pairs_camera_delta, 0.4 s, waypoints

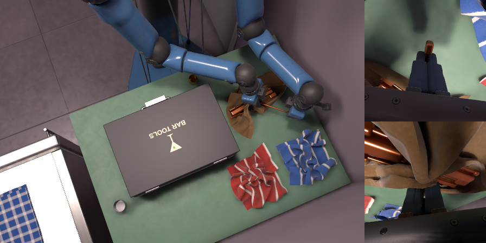R 299 -74 1351, 38 38 84, 36 -90 25, 8. L 424 -31 1325, 1 27 96, -37 90 -25, 5. Base. Camera 1339, 0 -22 -97

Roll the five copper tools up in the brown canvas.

R: position x=-1 y=-1 z=+1 rotation rx=-0.5 ry=+2.5 rz=+4.4 grip=+1 | L: position x=+4 y=+13 z=-7 rotation rx=-0.3 ry=+1.6 rz=+4.2 grip=-5 | base forward=+0 left=+0 turn_left=+0.0
